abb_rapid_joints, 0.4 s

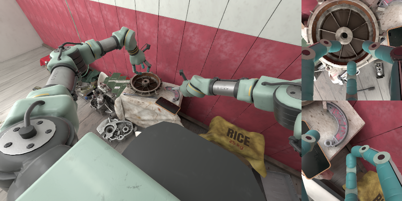R joints 92 -9 -124 70 -136 42 -24, 632 169 527, 57 34 -74, 54 -84 2, 37, tips 0 -64 147, 7 4 147, -8 3 146. L joints 74 58 -74 72 -118 81 -90, 611 449 561, 33 -13 -94, 17 -97 20, 40, tips 0 28 146, 24 -14 146, -24 -14 146. Torso joints 20. Camera 89 45 1051, 53 36 -77, 56 -83 0
T_ROB_R: MoveAbsJ [92.4,-8.7,-124.4,70.2,-135.9,41.9,-23.7], vmax, fine, tool0;
T_ROB_R: g_MoveTo 37.2;
T_ROB_R: Set_thumb [0.0,-63.5,146.5];
T_ROB_R: Set_index [7.2,3.7,146.7];
T_ROB_R: Set_middle [-7.5,3.4,146.3];
T_ROB_L: MoveAbsJ [74.2,58.0,-74.4,71.8,-118.4,81.3,-89.6], vmax, fine, tool0;
T_ROB_L: g_MoveTo 39.8;
T_ROB_L: Set_thumb [0.0,28.3,146.2];
T_ROB_L: Set_index [24.1,-14.4,146.3];
T_ROB_L: Set_middle [-23.7,-13.7,146.3];
Set_torso [20.3];

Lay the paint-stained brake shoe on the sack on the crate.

Stop;
